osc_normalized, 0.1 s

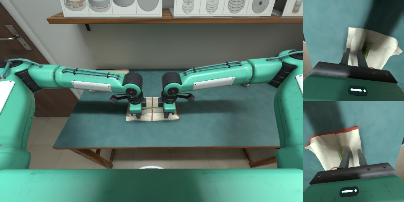R 443 -77 809, 2 0 -100, -100 -2 -2, 27. L 440 67 809, 2 -1 -100, 100 3 2, 26. Base. Head 0 50. Camera 130 -1 1287, 64 0 -77, 0 -100 0

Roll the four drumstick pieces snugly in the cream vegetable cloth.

[0.007, 0.000, 0.000, 0.000, 0.000, 0.000, 0.36, 0.007, 0.000, 0.000, -0.002, 0.002, -0.003, 0.35, 0.000, 0.000, 0.000, 0.000, 0.000]
